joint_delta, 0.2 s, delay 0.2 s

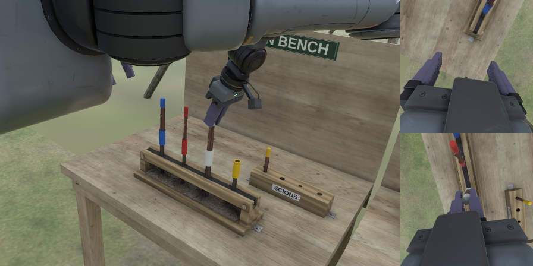R joints 93 33 -105 104 -54 6 75, 473 -46 268, 2 40 -92, 100 -5 0, 15. L joints 71 70 -72 103 -74 11 48, 477 322 298, 11 -41 -91, -97 -25 0, 94. Torso joints 568. Base. Camera -220 -513 627, 73 53 -43, 61 -79 6

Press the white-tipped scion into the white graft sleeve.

R493499487497514492495485 L500501500501499501501500 T499 B500500500
